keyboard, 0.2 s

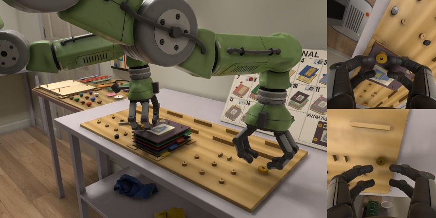R 225 339 567, -6 100 -7, 79 0 -61, 32, tips 18 -24 131, 18 24 131, -18 24 130, -18 -23 131. L -56 314 743, 8 100 -2, 25 0 97, 28, tips 18 22 131, 18 -22 131, -18 -21 130, -18 20 130. Base. Camera 1183, -1 33 94, 100 2 0

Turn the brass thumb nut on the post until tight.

L> w8 q25 x1
